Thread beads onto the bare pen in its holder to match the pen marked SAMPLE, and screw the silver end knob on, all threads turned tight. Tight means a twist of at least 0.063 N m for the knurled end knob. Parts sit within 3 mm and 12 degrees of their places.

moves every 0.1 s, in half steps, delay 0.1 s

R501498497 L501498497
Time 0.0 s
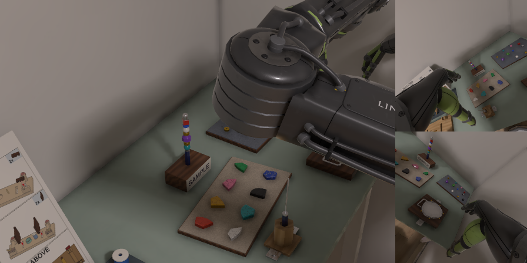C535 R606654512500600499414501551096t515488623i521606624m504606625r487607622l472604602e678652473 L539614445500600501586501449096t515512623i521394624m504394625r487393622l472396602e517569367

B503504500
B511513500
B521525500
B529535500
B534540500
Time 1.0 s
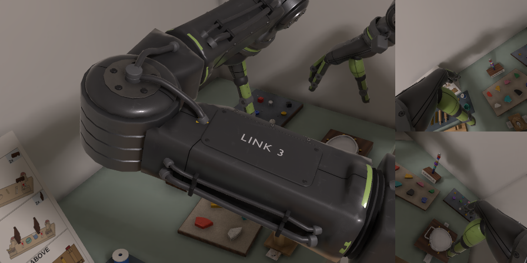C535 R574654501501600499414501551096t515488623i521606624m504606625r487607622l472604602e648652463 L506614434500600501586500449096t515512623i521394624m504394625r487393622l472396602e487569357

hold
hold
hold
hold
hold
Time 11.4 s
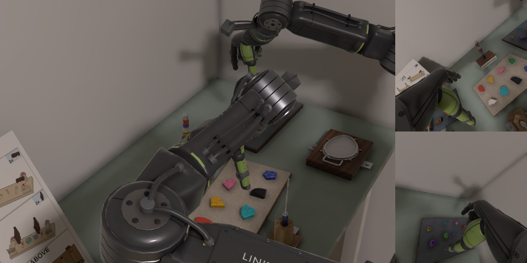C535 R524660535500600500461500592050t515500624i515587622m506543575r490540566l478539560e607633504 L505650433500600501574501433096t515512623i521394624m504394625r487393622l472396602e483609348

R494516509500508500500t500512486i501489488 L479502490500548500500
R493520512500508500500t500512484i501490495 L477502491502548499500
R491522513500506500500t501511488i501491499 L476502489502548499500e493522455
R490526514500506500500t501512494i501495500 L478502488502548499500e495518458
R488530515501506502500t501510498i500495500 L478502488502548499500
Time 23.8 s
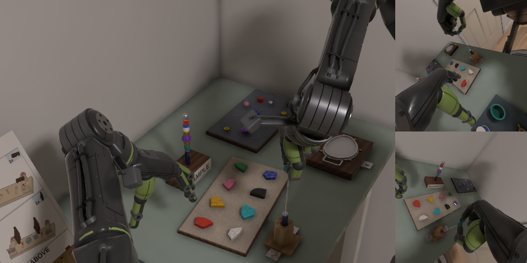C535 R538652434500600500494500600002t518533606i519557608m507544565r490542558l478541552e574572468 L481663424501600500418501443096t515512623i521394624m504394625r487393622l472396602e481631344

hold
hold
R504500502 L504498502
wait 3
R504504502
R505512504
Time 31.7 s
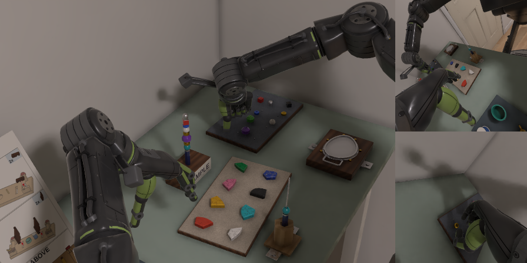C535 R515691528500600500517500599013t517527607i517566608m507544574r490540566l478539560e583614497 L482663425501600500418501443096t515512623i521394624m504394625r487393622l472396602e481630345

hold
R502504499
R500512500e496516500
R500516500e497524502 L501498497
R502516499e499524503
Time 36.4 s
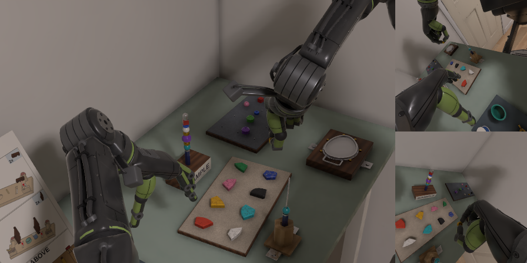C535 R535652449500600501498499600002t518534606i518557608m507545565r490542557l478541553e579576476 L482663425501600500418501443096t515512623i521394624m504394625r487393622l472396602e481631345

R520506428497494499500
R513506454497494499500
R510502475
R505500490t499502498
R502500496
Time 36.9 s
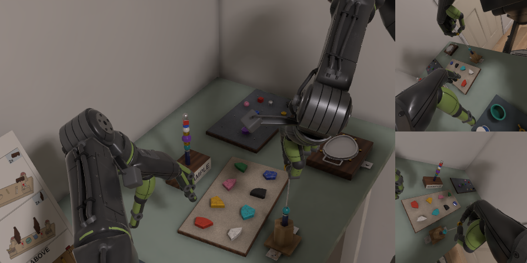C535 R538654435500600500494500600002t518534606i518557608m507545565r490542557l478541553e574574469 L482663425501600500418501443096t515512623i521394624m504394625r487393622l472396602e481630345

R502500496500498500500
hold
R502498499
hold
hold
hold
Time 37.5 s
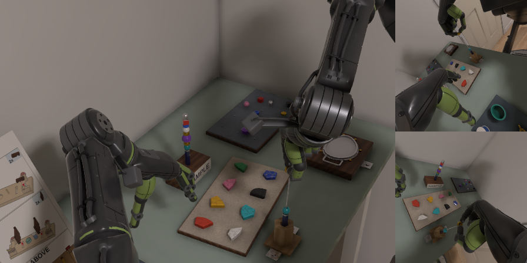C535 R538654435500600500493500600002t518534606i518557608m507545565r490542557l478541553e574574469 L482663425501600500418501443096t515512623i521394624m504394625r487393622l472396602e481630345

hold
R504500502
hold
hold
R502498499
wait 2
R503504501
R506508501
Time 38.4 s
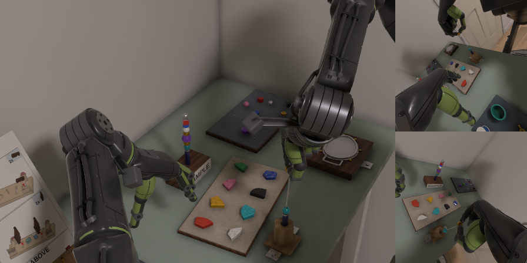C535 R539654435500600500493500600002t518534606i518557608m507545565r490542557l478541553e574574469 L482663425501600500418501443096t515512623i521394624m504394625r487393622l472396602e481630345

R506512501
R503512501
R502512499
R502508499
R502506499
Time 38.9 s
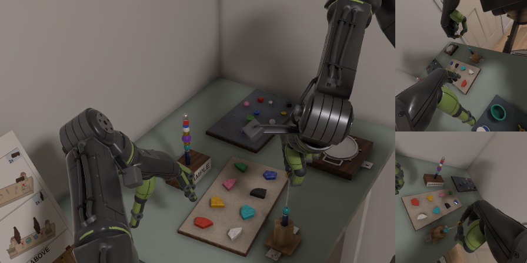C535 R539658435500600500493500600002t518534606i518557608m507545565r490542557l478541553e572575469 L482663425501600500418501443096t515512623i521394624m504394625r487393622l472396602e481630345

R502504499
R502502499
hold
hold
R503508501
R503518501
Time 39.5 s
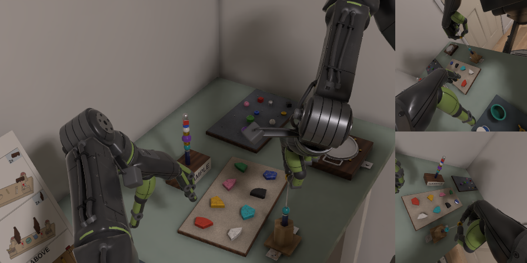C535 R539659435500600500493500600002t518534606i518557608m507545565r490542557l478541553e571576469 L482663425501600500418501443096t515512623i521394624m504394625r487393622l472396602e481630345

R502534499
R502550499
R502554499
R502552499
R502540499
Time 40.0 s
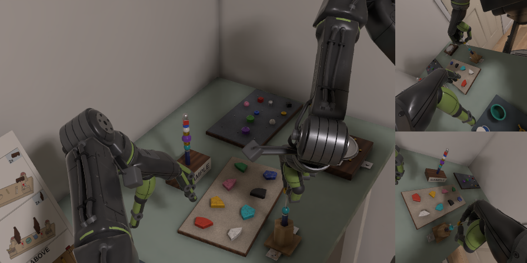C535 R539670435500600500493500600001t518534605i518557608m507545565r490542557l478541553e564582468 L481663425501600500418501443096t515512623i521394624m504394625r487393622l472396602e481630345

R500526500
R503512501
hold
hold
hold
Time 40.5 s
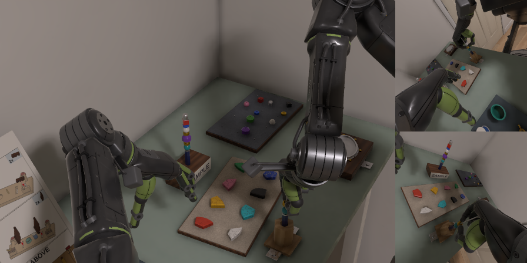C535 R539675435500600500493500600002t518534605i518557608m507545565r490542557l478541553e562584468 L482663425501600500418501443096t515512623i521394624m504394625r487393622l472396602e481630345

Rt499501500i501496499
Rt499500500i500499500
R501498502t500499500i500501500
Rt500497500i499503499
Rt500495500i499505499
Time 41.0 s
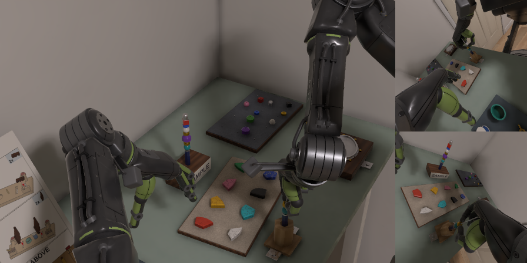C535 R539675435500600500493500600003t517533606i518558608m507545565r490542557l478541553e562584468 L482663425501600500418501443096t515512623i521394624m504394625r487393622l472396602e481630345

Rt500489501i499512499m500499504r500499504l500500502
Rt500493501i499510500m500499507l500500503
Rt500496500m500499507l500499503
R502498499m500500505r500500502
Rm499500503r500500502l500500502
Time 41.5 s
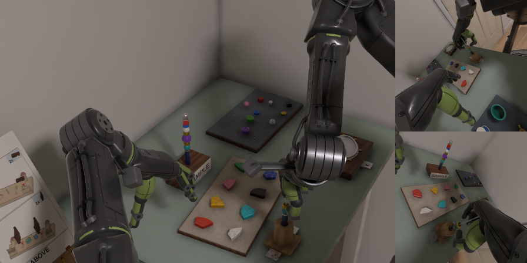C535 R539675435500600500493500600017t517524606i517570608m507544572r490541561l478540556e562584468 L482663425501600500418501443096t515512623i521394624m504394625r487393622l472396602e481630345

R502496499l500500502
R502486499r499500502
R502470499m500500501r499500502l500500502
R503444501
R503424501r500500502l501500501
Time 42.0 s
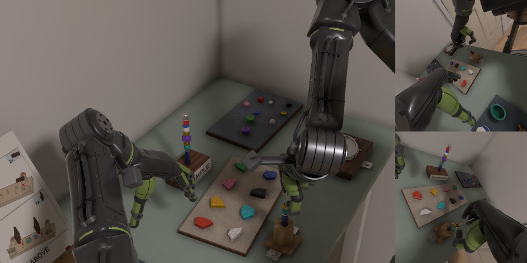C535 R539668435500600500493500600017t517524606i517570608m506544574r490541564l478540559e565581468 L481663425501600500418501443096t515512623i521394624m504394625r487393622l472396602e481630345

R502422503r500499501
R501432509l501499500
R495454534500498500500r500499501e548484526
R490474563500496500500l500499501
R489488587
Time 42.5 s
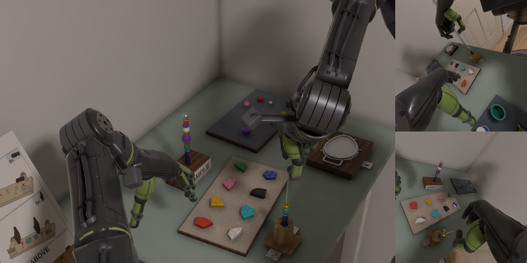C535 R538654440500600500492500600017t517524606i517570608m506544574r490540566l479539559e576575472 L482663425501600500418501443096t515512623i521394624m504394625r487393622l472396602e481630345

R487496603500498500500
R485500607500496500500
R484500605501496502500
R486500604501496502500e557530542
R484504605e553528535
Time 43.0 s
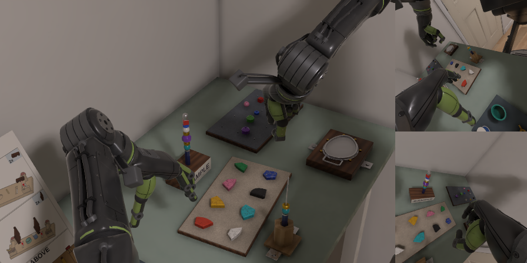C535 R534653468500600499489501599017t517524606i517570608m506544574r490540566l478539560e593582488 L482663425501600500418501443096t515512623i521394624m504394625r487393622l472396602e481631345

R483514603501496502500
R484526601
R485540595503496501500
R486554590e517560530
R487564584502498503500e512570530
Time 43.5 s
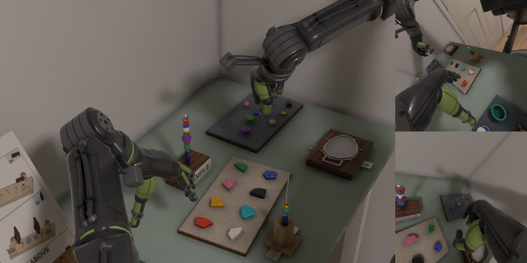C535 R530660496501600499486501599017t517524606i517570608m506544574r490540566l478539560e604592497 L482663425501600500418501443096t515512623i521394624m504394625r487393622l472396602e481630345

R487570580502498503500e506568525
R487572577501496502500e501552516
R487574572501496502500e495544510
R488572562502496503500e495550510
R489568550e491548508
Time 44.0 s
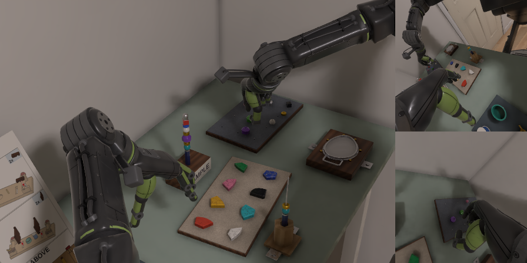C535 R528680518501600500483501599017t517524606i517570608m506544574r490540566l478539560e606608502 L482663425501600500418501443096t515512623i521394624m504394625r487393622l472396602e481630345

R493550530501498502500
R496530512501496502500
R498514501
R499504498
hold
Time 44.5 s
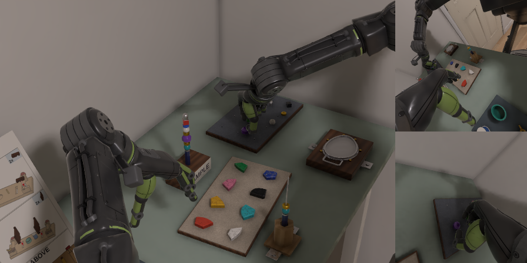C535 R527691524500600500480500598017t517524606i517570608m506544574r490540566l478539560e605615503 L482663425501600500418501443096t515512623i521394624m504394625r487393622l472396602e481630345

hold
R501498497
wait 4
R500496496
hold
hold
hold
R501504497
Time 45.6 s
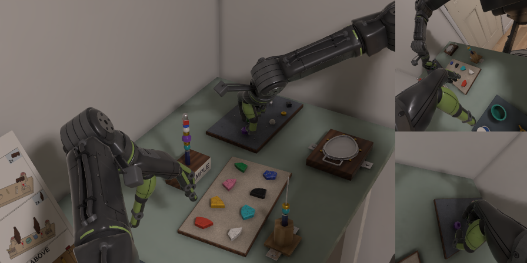C535 R526691524500600500480500598017t517524606i517570608m506544574r490540566l478539560e604616503 L482663425501600500418501443096t515512623i521394624m504394625r487393622l472396602e481630345

R500512500
R500516500
R501516497
R501514497
R501510497
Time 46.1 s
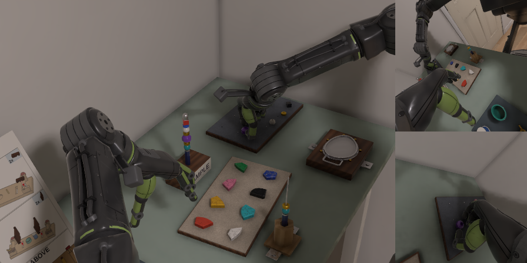C535 R526695524500600500480500598017t517524606i517570608m506544574r490540566l478539560e604617504 L482663425501600500418501443096t515512623i521394624m504394625r487393622l472396602e481630345

hold
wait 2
Rt500505500i500495500
hold
hold
Ri500495500
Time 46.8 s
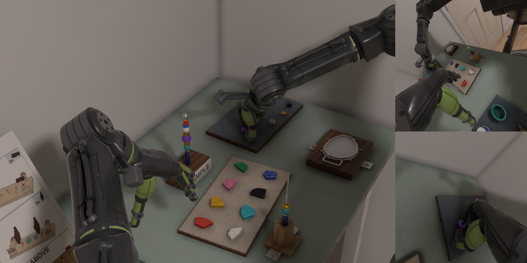C535 R526696524500600500480500598012t517528606i517567608m506544574r490540566l478539560e603618504 L482663425501600500418501443096t515512623i521394624m504394625r487393622l472396602e481630345

Ri500495500
Rt500497500i501495500
Rt500496500i501495500
Rt500501500i500498499l501500499
Rt500505499i500497498m500500497r500500497l501500497
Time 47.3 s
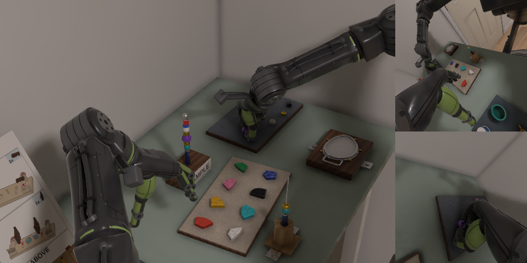C535 R526696524500600500480500598010t517527606i518561608m506544574r490540566l478539560e603618504 L482663425501600500418501443096t515512623i521394624m504394625r487393622l472396602e481630345

hold
Rt501504498i501496498m500500497r500500497
Rt501503499m500500497r500500497l501500497
Rm500500497
Rm500500497r500500497
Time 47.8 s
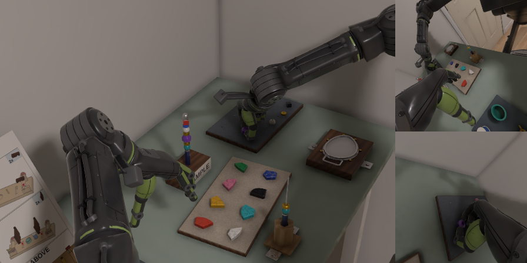C535 R526696524500600500480500598006t518531606i518561608m506544570r490540562l479539556e603618504 L482663425501600500418501443096t515512623i521394624m504394625r487393622l472396602e481630345

Rt499502499m500500497r500501497l500501498
R502490499
R502478499m500500497
R502456489m500501498r500501498l500501499
R503434472500502500500
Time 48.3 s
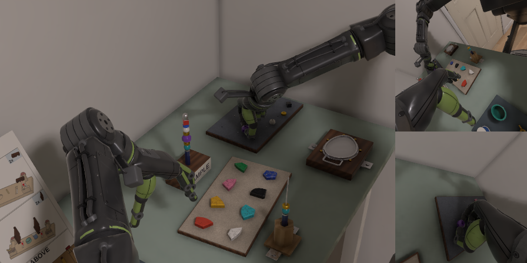C535 R526693524500600500480500598006t518531607i518561608m506544566r490541559l479540553e605616504 L482663425501600500418501443096t515512623i521394624m504394625r487393622l472396602e481630345

R507420455500504500500e507464496
R511416439e506460494
R512416426499504498500e503464493
R514418422e496464490
R513422420501504497500
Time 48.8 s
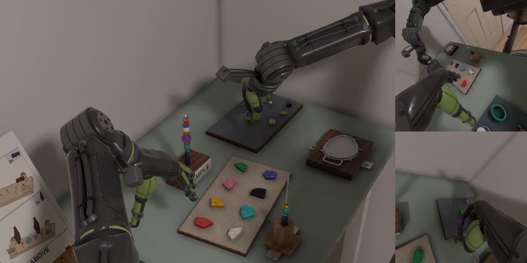C535 R528672510499600500484500599007t518531607i518561608m506545565r490541558l478541553e607607502 L482663425501600500418501443096t515512623i521394624m504394625r487393622l472396602e481630345

R513424416
R514432410500502500500
R515442405500504500500
R517456397499504498500e462458477
R518472391e452448466
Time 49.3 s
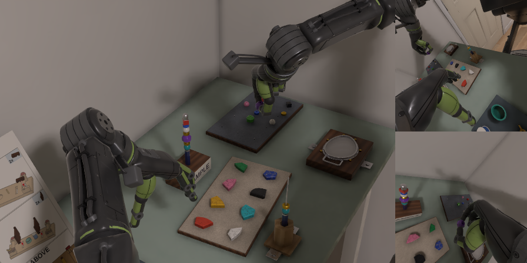C535 R532654486499600501487499599007t518531607i518561608m506545565r490541558l478541553e601596498 L482663425501600500418501443096t515512623i521394624m504394625r487393622l472396602e481630345

R516484388499504498500e447438458
R518494387e443430444
R519498388499504498500e438440440
R519500388499504498500e437444431
R516502392499504498500e439446423
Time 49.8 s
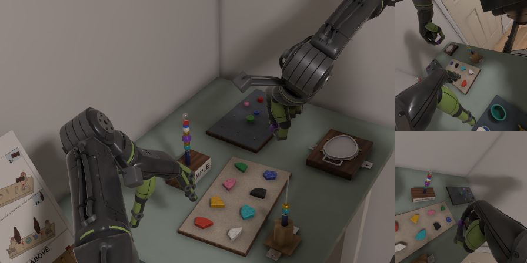C535 R536651457500600501490499599007t518531607i518561608m506545565r490541558l478541553e586580483 L482663425501600500418501443096t515512623i521394624m504394625r487393622l472396602e481630345

R516504399499504498500e441460426
R513506420497504499500e452478443
R510506449
R505504471497502499500
R503502486
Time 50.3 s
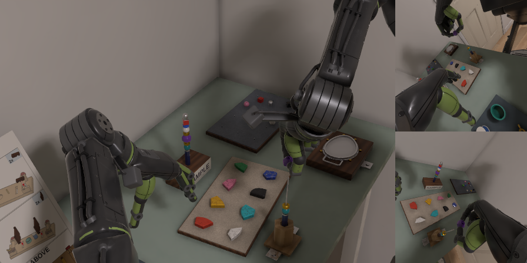C535 R539653436500600500493500600007t518531607i518561608m506545565r490541558l478541553e575573470 L482663425501600500418501443096t515512623i521394624m504394625r487393622l472396602e481630345

hold
R503498498
hold
R502498499
hold
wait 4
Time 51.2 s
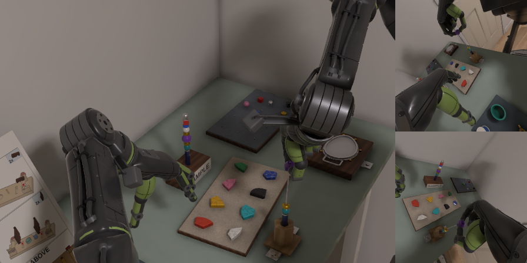C535 R539653435500600500493500600007t518531607i518561608m506545565r490541558l478541553e574573469 L482663425501600500418501443096t515512623i521394624m504394625r487393622l472396602e481630345

R503500501
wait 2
R503498501
hold
R502500499
R500506500
R500510500
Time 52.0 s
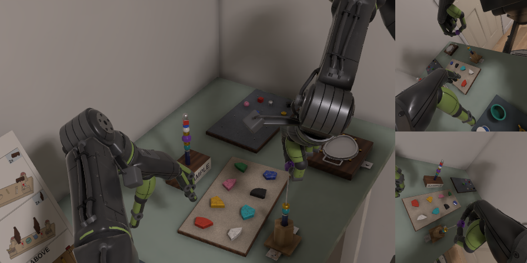C535 R539654435500600500493500600007t518531607i518561608m506545565r490541558l478541553e574574469 L482663425501600500418501443096t515512623i521394624m504394625r487393622l472396602e481630345

R500512500
R500512500
R502510499
R502508499
R503506501
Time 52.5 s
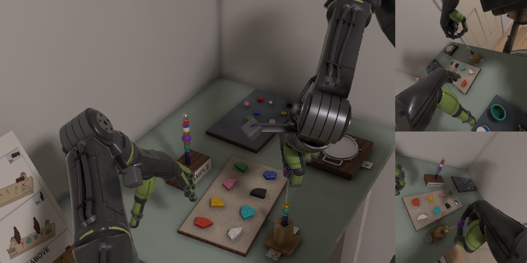C535 R538657435500600500493500600007t518531607i518561608m506545565r490541558l478541553e572575469 L482663425501600500418501443096t515512623i521394624m504394625r487393622l472396602e481630345

R503504501
hold
hold
hold
R502504499
R502514499
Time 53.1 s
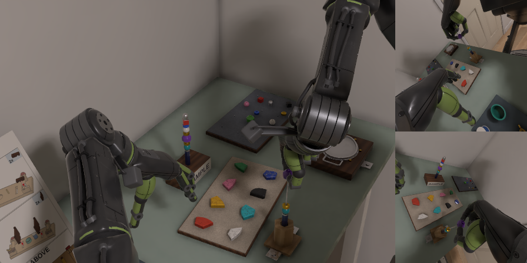C535 R538658435500600500493500600007t518531607i518561608m506545565r490541558l478541553e572576469 L482663425501600500418501443096t515512623i521394624m504394625r487393622l472396602e481630345

R503530498
R503542498
R502548496
R503546498
R503534498
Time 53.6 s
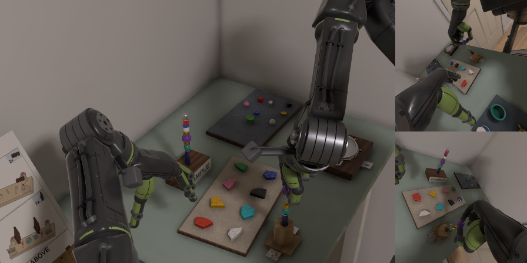C535 R539669435500600500493500600007t518531607i518561608m506545565r490541558l478541553e566580468 L482663425501600500418501443096t515512623i521394624m504394625r487393622l472396602e481630345

R502520499
hold
R503500501
hold
hold
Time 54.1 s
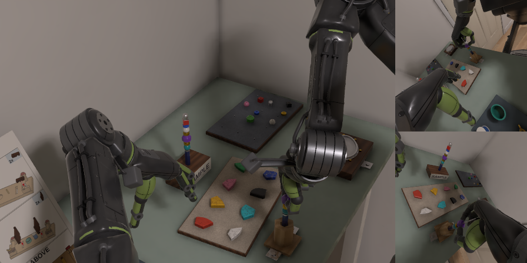C535 R539673435500600500493500600007t518531607i518561608m506545565r490541558l478541553e563583468 L482663425501600500418501443096t515512623i521394624m504394625r487393622l472396602e481630345

Ri500497499r500501500
Rt500501500i500499500
Rt500499500i500501500r500499500
Rt500496500i500503499r500499500
Rt500495501i500504499
